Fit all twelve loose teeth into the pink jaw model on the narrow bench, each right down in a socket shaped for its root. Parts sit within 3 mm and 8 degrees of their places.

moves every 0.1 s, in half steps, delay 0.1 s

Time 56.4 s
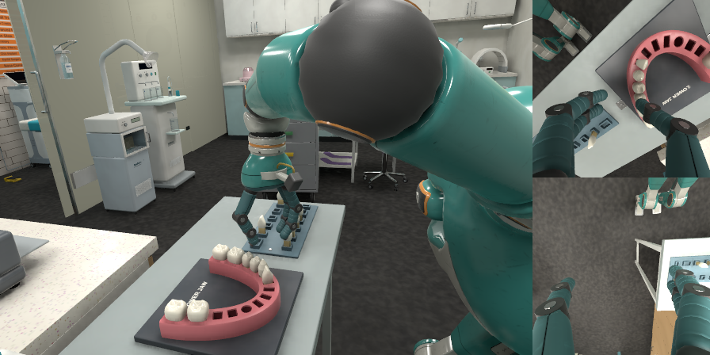C520 R553536500500600500471500404126t500425646i512574647m488574647e613510532 L498574385495600500413496451041t500528646i512473647m488468647e519505309

L513502611501522498500e468490603
L513502611501522498500e474496605
L512502610501520498500e482498605
L512500610501520498500
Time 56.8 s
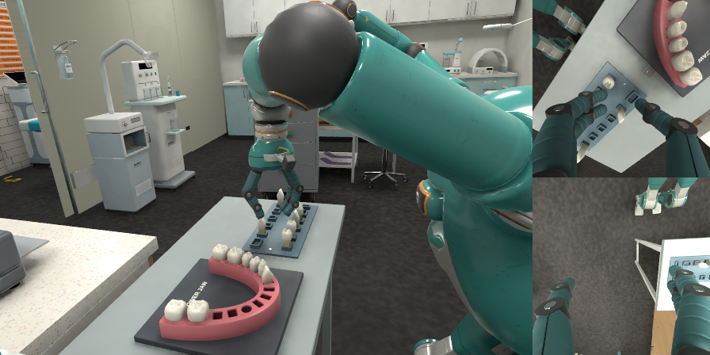C520 R553536500500600500471500404126t500425646i512574647m488574647e613510532 L502574412497600500406497467038t500528646i512473647m488472647e510502338

L512502610501520498500
L512502610501520498500
L510502610501520498500
L510500610500520500500
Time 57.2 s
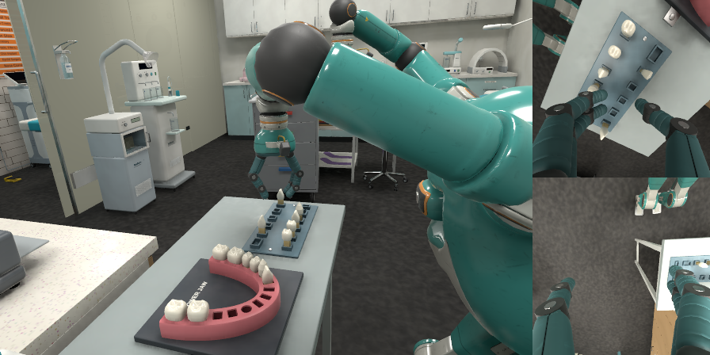C520 R553536500500600500471500404126t500425646i512574647m488574647e613510532 L504574433499600500402499480038t500528646i512473647m488473647e510504356

L512502609500520500500
L512508596502518501500
L506518573502514501500
L504518547500508500500
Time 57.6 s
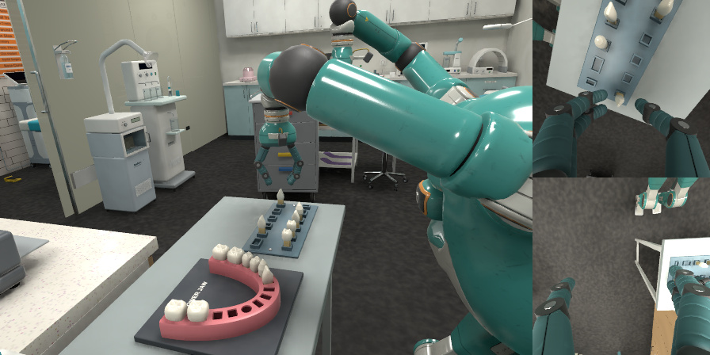C520 R553536500500600500471500404126t500425646i512574647m488574647e613510532 L506576457499600500400499495038t500528646i512473647m488473647e515512382

L502510521500504500500
hold
hold
hold
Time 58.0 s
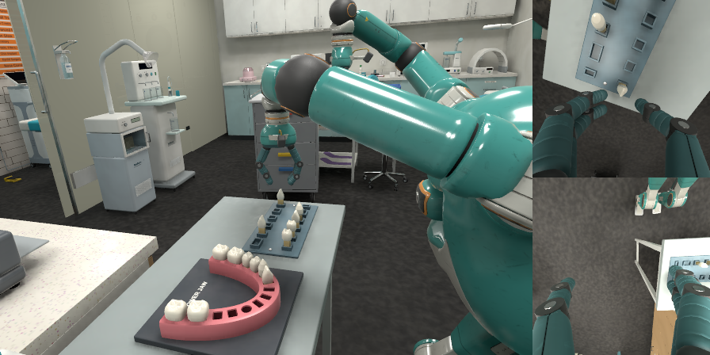C520 R553536500500600500471500404126t500425646i512574647m488574647e613510532 L507578460500600499400500497038t500528646i512473647m488473647e516513386

L498522499t500494500i500505500m500505500
L498544499502498501500
L501548498i500505500m500505500
L501536498t500497499i500502500
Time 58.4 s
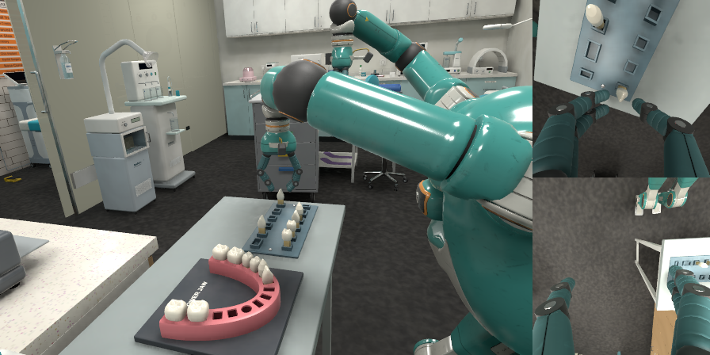C520 R553536500500600500471500404126t500425646i512574647m488574647e613510532 L507585459499600500400499496028t500523646i512477647m488477647e514516385

L500520500t500494498i500504499m500505499
Lt500500499i500501500m500501500
Lt500501500
L500500500t500503501
Lt500498501i500502501m500497500
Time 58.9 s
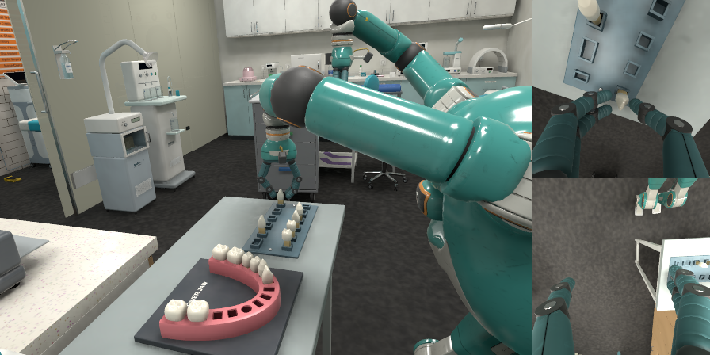C520 R553536500500600500471500404126t500425646i512574647m488574647e613510532 L507587459499600500400499496025t500521645i512479646m488479646e514518385

hold
Lt500497500m500497500
Lt500498500i500503500m500497500
Li500504499m500497500
Lt500499500m500497500
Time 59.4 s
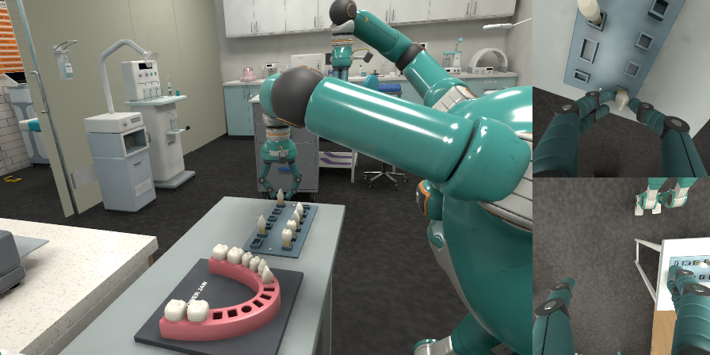C520 R553536500500600500471500404126t500425646i512574647m488574647e613510532 L507587459499600500400499496022t500518645i512482647m488475647e514518385

Li500504499m500496500
Li500503500
Li500503500m500496500
Li500503500m500497500
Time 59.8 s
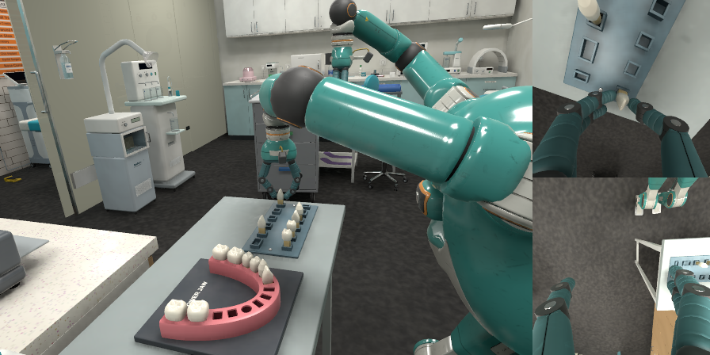C520 R553536500500600500471500404126t500425646i512574647m488574647e613510532 L507587459499600500400499496022t500518646i512486647m488471647e514518385

Lt500499500i500504499
Li500504499
Lt500498500i500504499
L500496500t500497499
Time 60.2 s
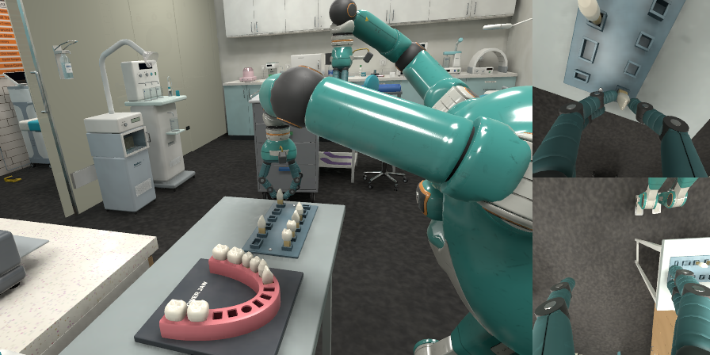C520 R553536500500600500471500404126t500425646i512574647m488574647e613510532 L507587459499600500400499496023t500518646i512487646m488469647e514518385

L500478500
L500456500t500496499
L500430494500498500500t500496498
L499416483500496500500e510452480
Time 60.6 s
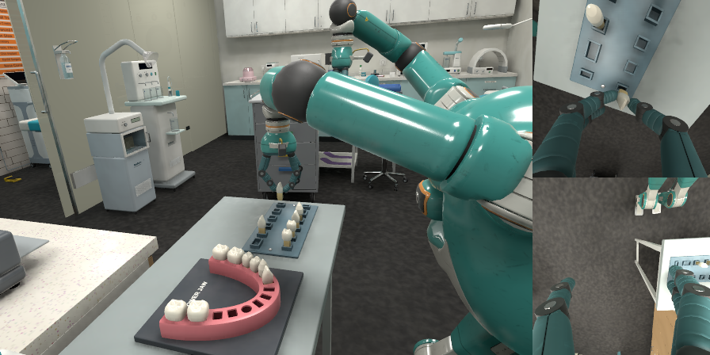C520 R553536500500600500471500404126t500425646i512574647m488574647e613510532 L507578459499600500400499496022t500517646i512487647m488469647e515513384

L495438448500496500500e495452444
L492470412500494500500
L488490391500492500500
L488496390500492500500
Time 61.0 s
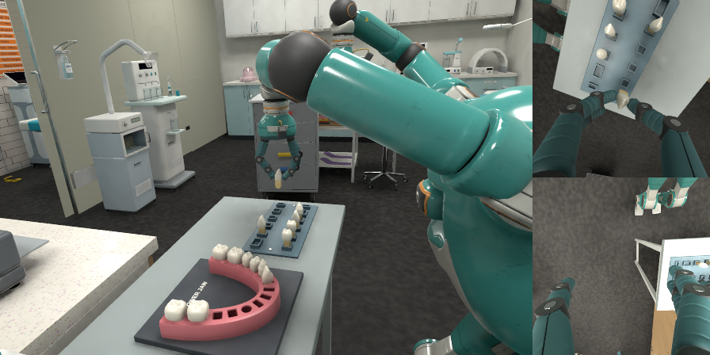C520 R553536500500600500471500404126t500425646i512574647m488574647e614510532 L505569446499600501400499492021t500516645i512487647m488469647e513506373

L492500391499494497500
L492500391499494497500
L490498390498492499500
L488498390498492499500e509492398
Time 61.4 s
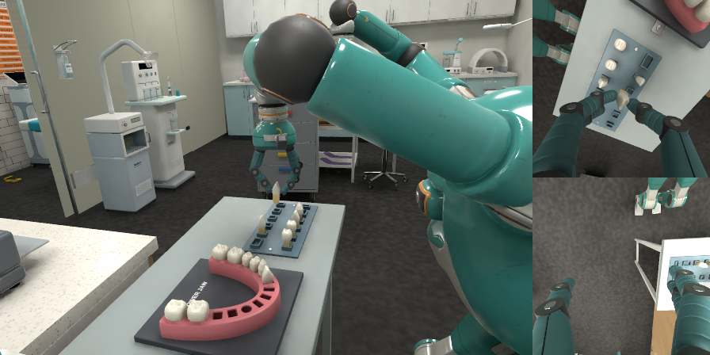C520 R553536500500600500471500404126t500425646i512574647m488574647e614510532 L503569422499600501401499487021t500516645i512487647m488469647e509503349

L490498390498494499500
L490498390500494500500
L490498390500492500500
L490500390499492497500
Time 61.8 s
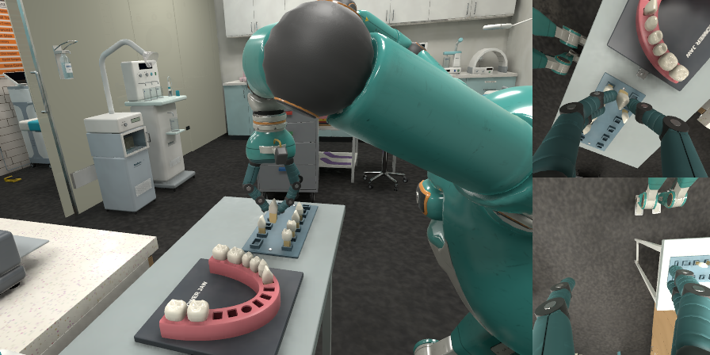C520 R553536500500600500471500404126t500425646i512574647m488574647e613510532 L501569398499600501402499481021t500516645i512487647m488469647e512503326

L490500390499494497500
L490500392498494499500e545516409
L490504398498494499500
L493510410498494499500
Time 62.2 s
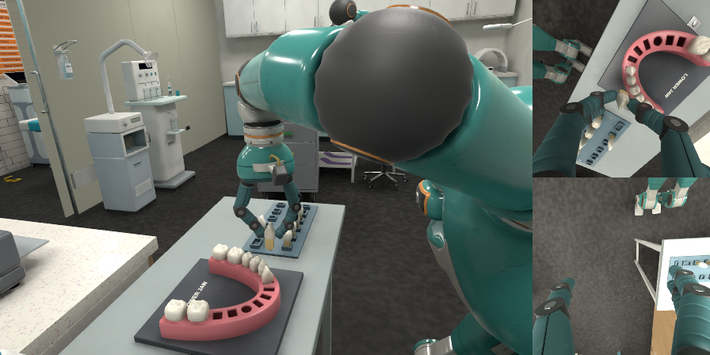C520 R553536500500600500471500404126t500425646i512574647m488574647e613510532 L499569371500600501403500476021t500516645i512487647m488469647e523508300

L495528442498494499500
L497538476
L500528494
hold
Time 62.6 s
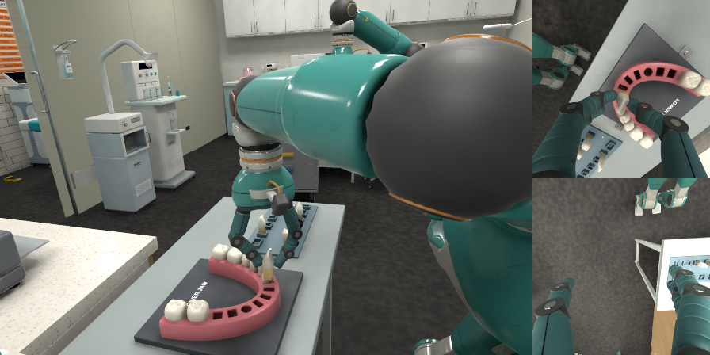C520 R553536500500600500471500404126t500425646i512574647m488574647e613510532 L498575363500600500404500473021t500516645i512487647m488469647e527512294

hold
hold
L497508503500500494500
L494516505499500489500
L495522503
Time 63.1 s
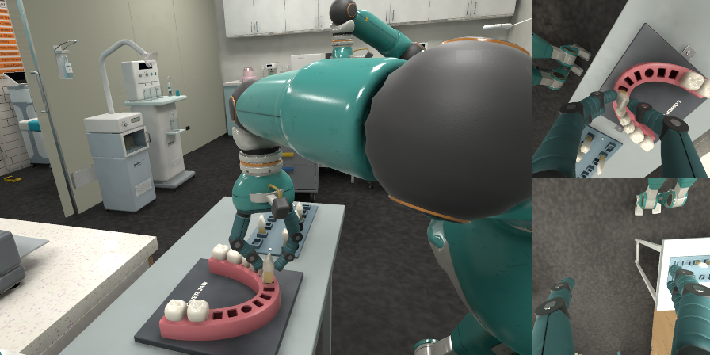C520 R553536500500600500471500404126t500425646i512574647m488574647e613510532 L498576363502600500404502473021t500516645i512487647m488469647e526512294

L498520499
L500522500
L500522500
L500522500
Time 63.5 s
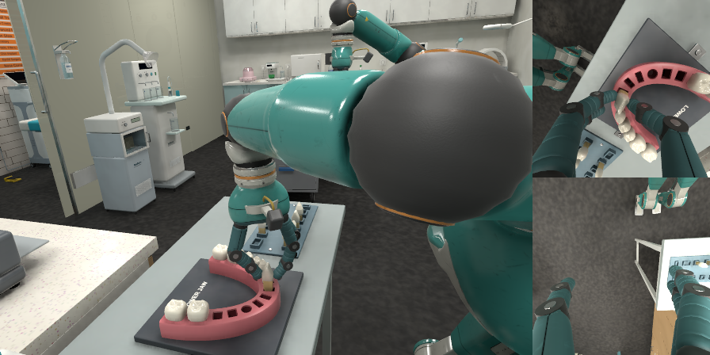C520 R553536500500600500471500404126t500425646i512574647m488574647e613510532 L497581364505600500404505473021t500516645i512487647m488469647e524514295

L500520500
L500512500
hold
hold
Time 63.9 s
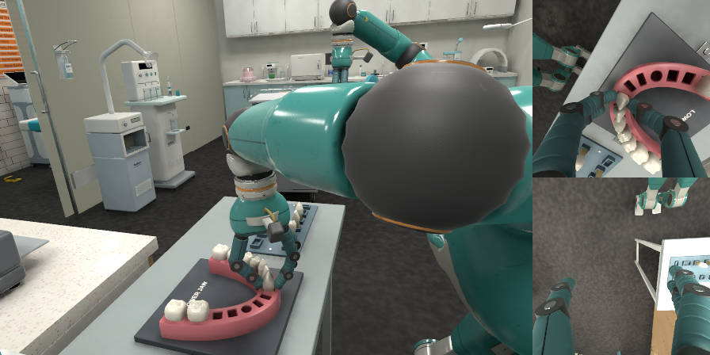C520 R553536500500600500471500404126t500425646i512574647m488574647e613510532 L497584364505600500404504473021t500516645i512487647m488469647e524515295

Lt500501501i500503499
L500498500t500501500i500501500
Li500499500m500499500
Lt500501499i500498500m500497500
Lt500503500i500496500m500496500
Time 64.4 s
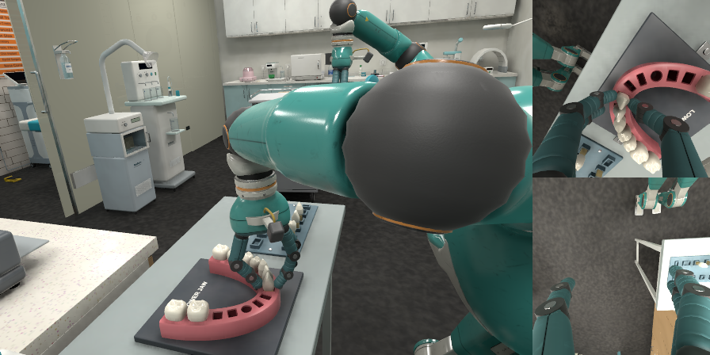C520 R553536500500600500471500404126t500425646i512574647m488574647e613510532 L497584364505600500404504473023t500518645i512486647m488469647e524515295

Lt500504500i500495500m500495500
Lt500508501i500488500
L501480503t500508501
L501450504t500506500m500501500e508480502
